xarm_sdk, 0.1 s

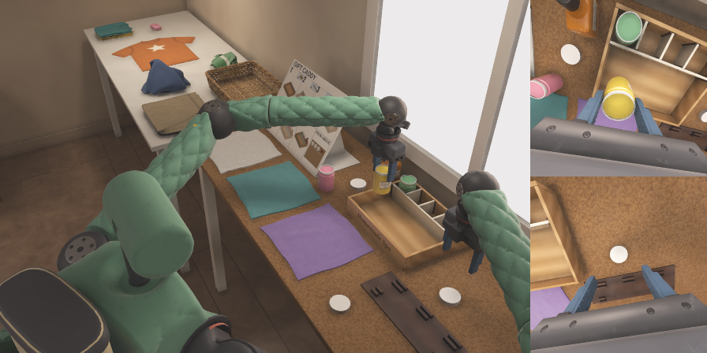R 677 -430 153, 0 0 -100, -40 -92 0, 79. L 867 -110 161, 0 0 -100, -34 -94 0, 53. Base. Camera -282 -662 1057, 60 54 -59, 65 -76 -4
right.set_servo_cartesian([676.8, -430.1, 153.2, -180.0, 0.1, -23.4])
right.set_gripper_position(609)
left.set_servo_cartesian([867.2, -110.3, 160.9, -179.9, -0.1, -20.0])
left.set_gripper_position(408)
base.move(0.0, 0.0, 0.0)

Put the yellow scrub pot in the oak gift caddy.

right.set_servo_cartesian([676.6, -430.0, 153.4, -180.0, 0.1, -23.4])
left.set_servo_cartesian([867.5, -110.3, 162.2, -179.9, -0.2, -20.4])
left.set_gripper_position(331)
